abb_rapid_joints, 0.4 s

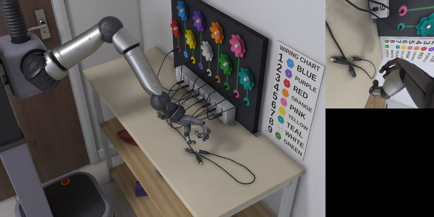R joints 121 10 -47 98 -24 23 8, 456 -556 82, -10 -62 -78, 97 -22 4, 13, tips 15 21 91, 14 57 91, 5 36 62, -8 33 56. Torso joints 725. Base. Camera -100 -1376 1013, 36 70 -62, 87 -50 -6
MoveAbsJ [121.0,9.5,-46.8,98.0,-23.5,23.0,7.5], vmax, fine, tool0;
g_MoveTo 13.2;
Set_thumb [14.5,21.1,90.8];
Set_index [14.2,57.5,91.4];
Set_middle [5.1,36.3,62.2];
Set_ring [-8.5,33.3,55.6];
Set_torso [724.9];
Set_base [0.0,0.0,0.0];

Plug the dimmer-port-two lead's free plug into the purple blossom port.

MoveAbsJ [112.0,9.8,-46.2,94.7,-16.6,25.9,7.6], vmax, fine, tool0;
g_MoveTo 13.3;
Set_index [14.1,57.3,91.4];
Set_middle [5.1,36.4,62.1];
Set_ring [-8.4,33.3,55.2];
